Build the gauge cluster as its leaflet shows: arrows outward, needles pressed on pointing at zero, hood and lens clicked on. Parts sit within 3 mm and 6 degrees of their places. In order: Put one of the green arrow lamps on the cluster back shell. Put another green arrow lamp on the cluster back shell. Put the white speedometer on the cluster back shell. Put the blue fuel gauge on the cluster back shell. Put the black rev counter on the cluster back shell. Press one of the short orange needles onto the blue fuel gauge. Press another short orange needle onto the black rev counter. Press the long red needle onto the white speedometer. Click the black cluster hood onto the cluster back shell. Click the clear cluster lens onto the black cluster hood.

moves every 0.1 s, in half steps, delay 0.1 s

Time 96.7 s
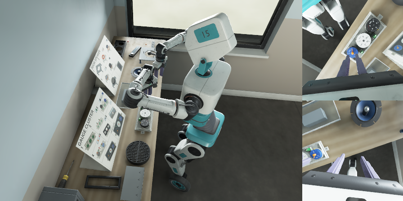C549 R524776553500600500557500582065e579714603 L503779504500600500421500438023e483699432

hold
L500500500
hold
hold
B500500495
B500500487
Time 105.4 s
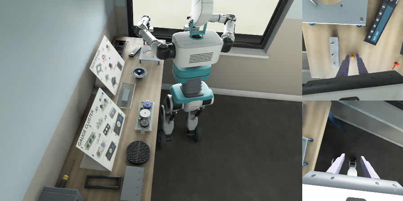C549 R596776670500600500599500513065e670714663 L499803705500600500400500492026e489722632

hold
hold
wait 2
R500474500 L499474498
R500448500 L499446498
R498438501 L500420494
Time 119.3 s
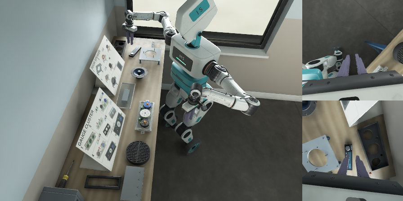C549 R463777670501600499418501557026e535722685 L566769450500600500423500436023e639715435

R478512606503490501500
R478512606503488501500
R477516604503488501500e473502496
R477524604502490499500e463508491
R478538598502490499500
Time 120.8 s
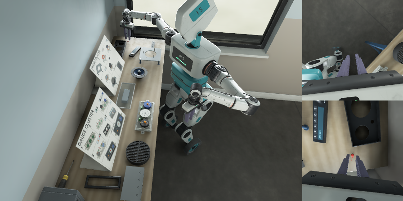C549 R454798716500600500409500541026e520723681 L566769450500600500423500436023e639715435

R499528496
R499516498
hold
hold
R500500500500500500481
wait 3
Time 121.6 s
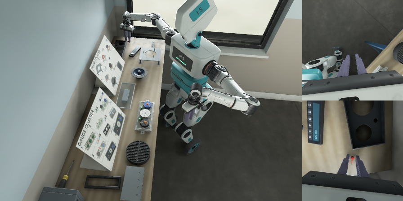C549 R454803715500600500409500541026e519724681 L566769450500600500423500436023e639715435

hold
hold
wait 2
R502470499
R501438497498502501500e511498503
R506420479500512500500
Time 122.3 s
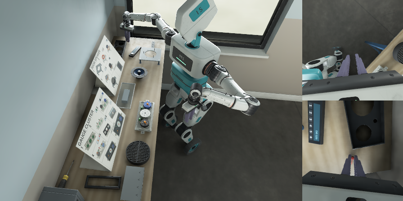C549 R453801715500600500409500541012e520724681 L566769450500600500423500436023e639715435

R508418455500522500500
R514436428500524500500
R518458408499526498500
R521478396499526498500e539502508
R521492392497528499500e532508506
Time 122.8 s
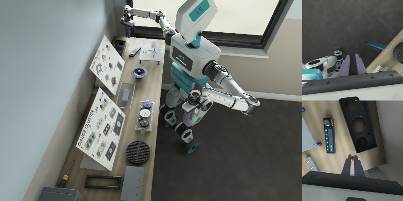C549 R456784704499600501416499554012e530721684 L566769450500600500423500436023e639715435

R521498390496528499500e527508504
R521500390496526499500e518504503
R520502388497526499500e504502501
R520502388497526499500e498502501
R521502390497526499500e491502499
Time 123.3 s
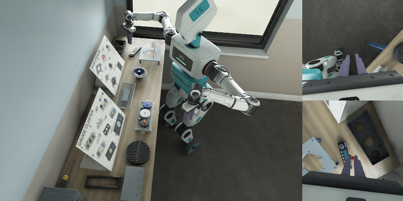C549 R462781672500600501434499575012e536722685 L566769450500600500423500436023e639715435

R521500390498528501500e482500497
R521500390498528501500e473498494
R521500390497526499500e462500494
R521502390497526499500e453502490
R519500391497526499500
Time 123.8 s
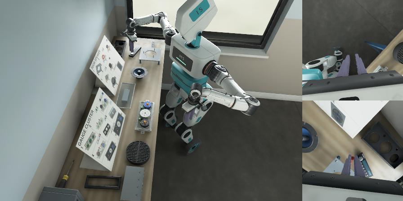C549 R468781642500600501455499589012e529722684 L566769450500600500423500436023e639715435

R519500393497526499500
R521500392498526501500
R521500392498526501500
R519500393497528499500
R519500393497528499500
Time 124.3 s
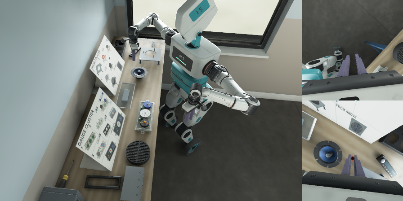C549 R474781612500600501477499597012e511722677 L566769450500600500423500436023e639715435

R519500393498526501500
R521500392498526501500
R519500393497528499500e417498414 Le498500501
R519500393497528499500
R519498393498526501500
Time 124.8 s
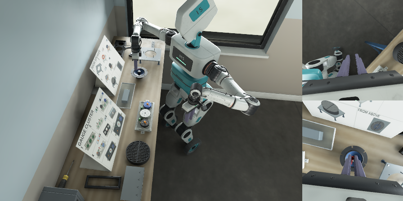C549 R479782583500600501502499600012e486723657 L566769450500600500423500436023e639715435

R521500392498526501500
R519500393498526501500
R520500394497526499500
R522500394497526499500
R521500392498526501500e482492388
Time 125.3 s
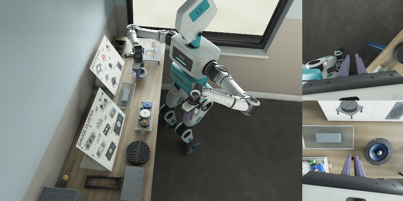C549 R485781554500600501527499596012e471722627 L566769450500600500423500436023e639715435

R519500393498526501500e492490391
R519500393498526501500e500494392
R519500393498526501500e509494394
R519498393498526501500
R519498393498526501500
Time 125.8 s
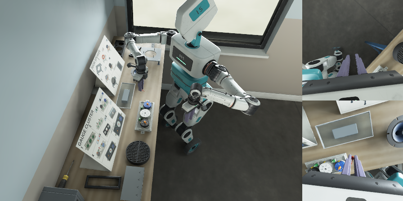C549 R491782524500600501550499587012e470721595 L566769450500600500423500436023e639714435

R519500393498526501500
R520504394498526501500
R518510395496526501500
R517520400496526501500
R511534425498520501500
